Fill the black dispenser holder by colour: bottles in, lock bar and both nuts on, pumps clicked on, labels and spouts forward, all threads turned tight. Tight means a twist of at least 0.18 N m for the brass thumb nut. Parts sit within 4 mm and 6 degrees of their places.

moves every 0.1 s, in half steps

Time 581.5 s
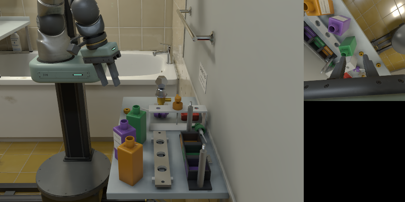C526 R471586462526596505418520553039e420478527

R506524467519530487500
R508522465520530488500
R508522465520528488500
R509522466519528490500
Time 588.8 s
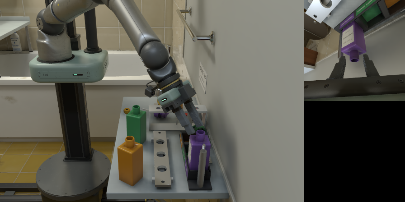C526 R532603425549579464558501582040e459519515

R471516526494524495500
R470528527491530495500
R470528530489534494500
R469516534488534493500
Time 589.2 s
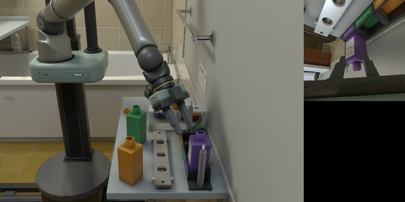C526 R526608432543574448575503566040e459511521

R464498541488532493500
R464486548488530496500
R461472551487530494500e490454541
R460462555485530493500e488452547
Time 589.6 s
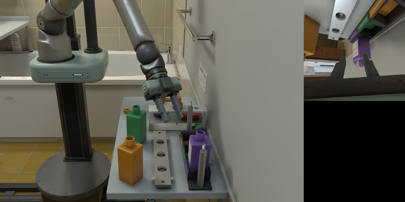C526 R519604441534567434587504549040e456501528

R457454556484532495500e493454556
R459452560484532495500e496458562
R454456560488532496500
R450464562494532495500
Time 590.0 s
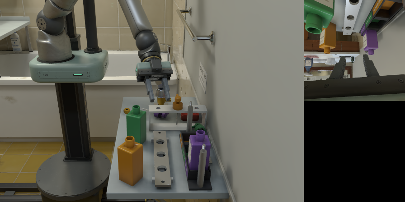C526 R507593456517557420597504524040e454492540

R448484558503532497500
R446506551513530497500
R448524542523524498500
R454534535527520499500
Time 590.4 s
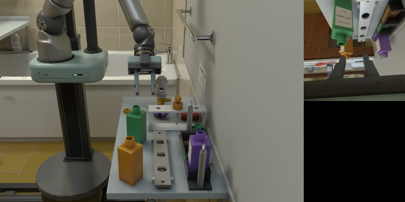C526 R495595467503566425600500504040e450486545

R460536527527516499500
R470530522521514499500
R481516513513508500500
hold
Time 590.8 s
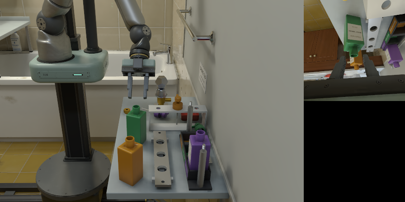C526 R490601471497575434600500496040e447485542

hold
hold
hold
R499512489
R498524477
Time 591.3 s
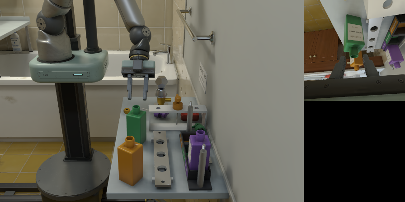C526 R490601470497575434600500496040e447486542

R497528475
R499526476
R499526479
R498522480
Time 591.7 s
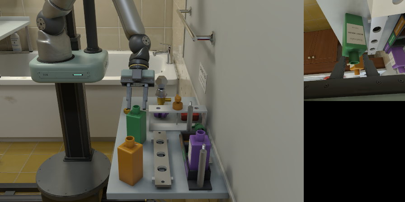C526 R489608464497575434600500496040e451490538

R499512489
hold
hold
R500500500500500500476
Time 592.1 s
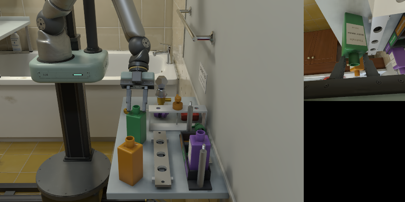C526 R489609463497575434600500496040e452491537

hold
hold
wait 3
R500476500
R501456498500496500500
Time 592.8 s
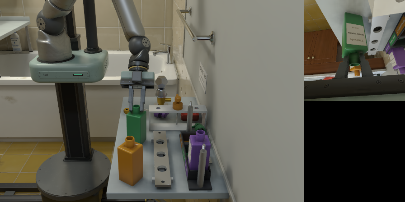C526 R489608463497575434600500496024e450490537

R509456492500486500500
R520470488500474500500
R524480483498468499500
R524486483498464499500e493494502
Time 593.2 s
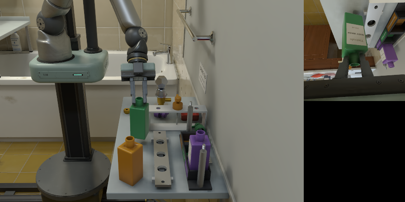C526 R493600460509575434599500513024e445486537

R525490485500462500500
R525490485500462500500
R525488482500464500500
R525488482499464502500
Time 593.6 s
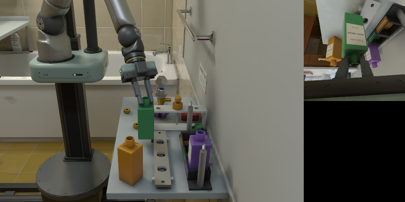C526 R498598457527575440591500540024e443485535

R528488481499462502500
R529488480500462500500
R529488480500462500500
R530486478498464499500
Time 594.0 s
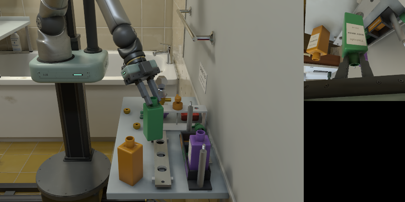C526 R505596453543575450576500565024e434486524

R529488480498468499500
R527490483500472500500
R528490484500468500500
R532488482498464499500
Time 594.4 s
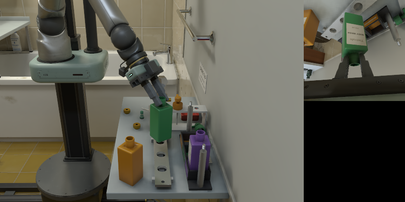C526 R511594449553575462558500582024e428490515

R534492481501464498500
R535494485500464500500
R536496488498462499500
R534498489498462499500
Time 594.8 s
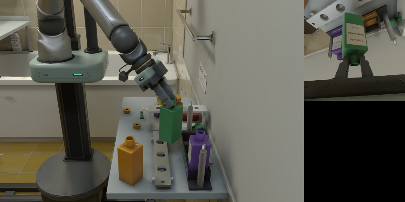C526 R519593445562575479532500595024e425497505

R533500491500464500500
R535500492500464500500
R535500492498462499500
R533500491500464497500
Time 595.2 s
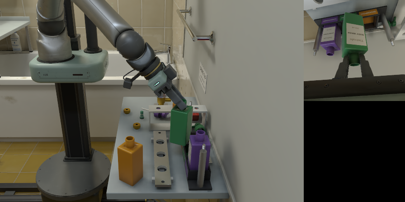C526 R527593443566575497504500600024e427508498

R533500491501464498500e530562478
R533500491500462500500
R533500491498464499500
R528502491498468499500
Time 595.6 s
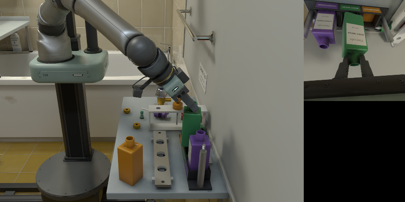C526 R533594442564575514479500598024e435524493

R519510495498478499500
R511518499498488499500
R504512498
hold
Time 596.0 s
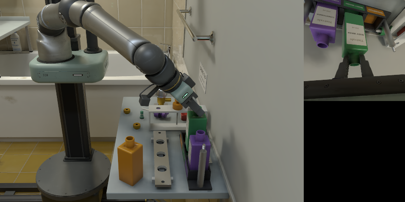C526 R537597441562575523464500593024e440534492

hold
hold
R500508500503500500500
R499520502
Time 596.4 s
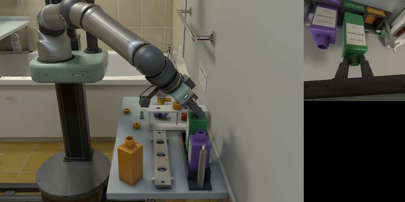C526 R537598441562575523465500594024e440535492

R499528502
R498528499
R500532500
R500532500
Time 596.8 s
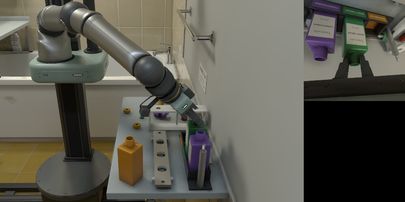C526 R537605441562575524465500593024e440539491

R500518500
R500504500500500500518
hold
hold
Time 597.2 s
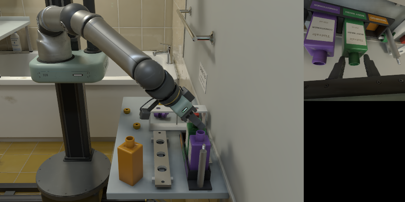C526 R537607441562575524464500593042e441540491

hold
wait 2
R487486494
R474472494500500500526
R469470506499502502500
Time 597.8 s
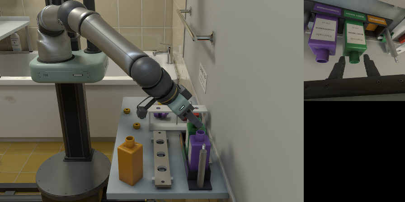C526 R535605440562575524465500594042e438537490

R474480525499506502500
R477490551499512504500
R475500572501516506500
R472508585499518507500
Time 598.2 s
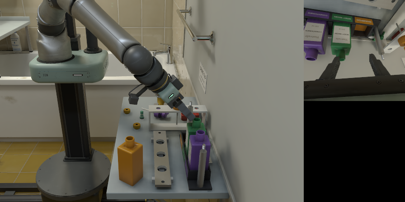C526 R528602450562577518473499596068e430518493

R466514586499518507500
R464518586499518507500
R464522582499518507500
R470522576499514507500
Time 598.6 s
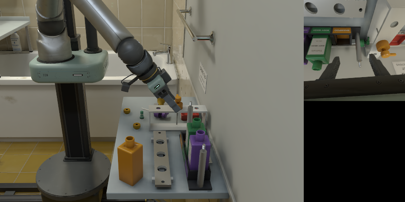C526 R521605469560580508487500599068e424503500

R472522570499512504500
R476522565500510503500
R476522561500508503500
R481520552499506504500
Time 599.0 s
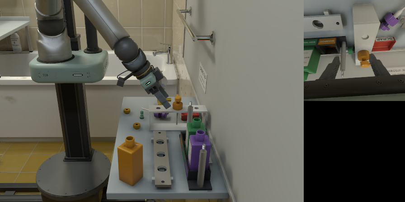C526 R516609482558581503495500600068e422497504

R486514540500506503500
R494506521
R496502505
hold
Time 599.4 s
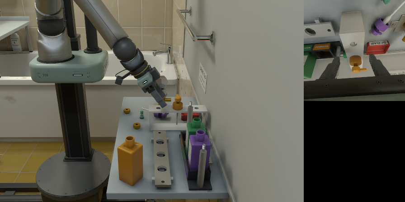C526 R513612489557582501498500600068e421496505

hold
R510514500
R518526499
R523532500
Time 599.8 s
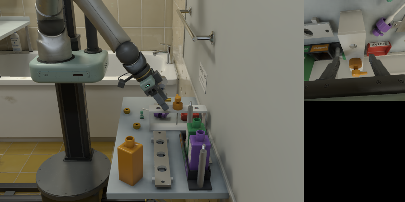C526 R515616489557582501498500600068e423499503

R522530502
R520526501
R516522500
R508514499
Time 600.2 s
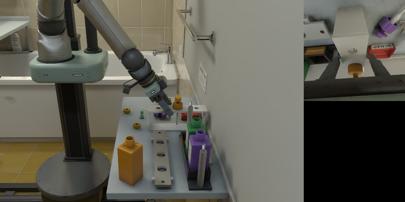C526 R519621489557582501498500600068e428504501

hold
hold
R499500502500500500476
hold
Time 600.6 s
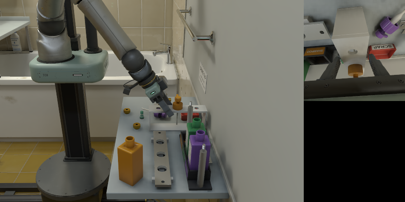C526 R519621489557582501498500600052e428504501

hold
hold
hold
R500500500500500500494
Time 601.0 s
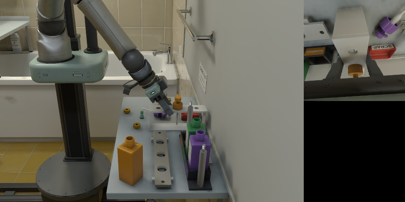C526 R519621489557582501498500600050e428504501

hold
hold
hold
R500500510
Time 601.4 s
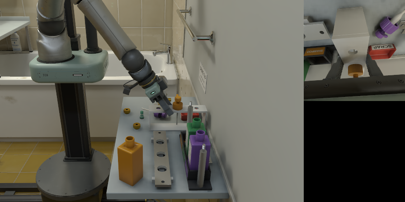C526 R519621489557582501498500600050e428504501

R501498521
R500498526
R501498521
R500498513
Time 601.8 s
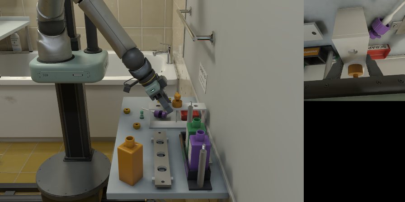C526 R519621493557582501498500600050e428504502

R501498506500500500518
hold
R498500499
hold
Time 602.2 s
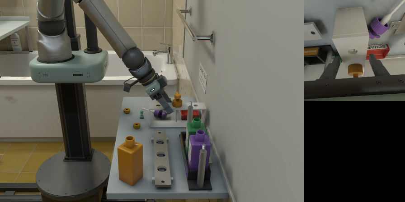C526 R519621494557582501498500600068e428503502

hold
hold
R490484500
R480468499499496502500
R484468500493488505500
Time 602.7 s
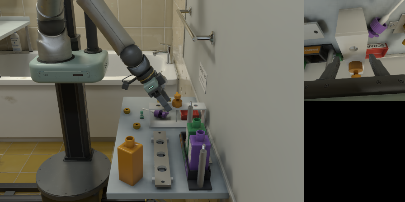C526 R517618494557582501497500600068e426500503

R496480499488478506500
R506486499485472506500
R507490498484470507500
R510490498484470507500e529488528
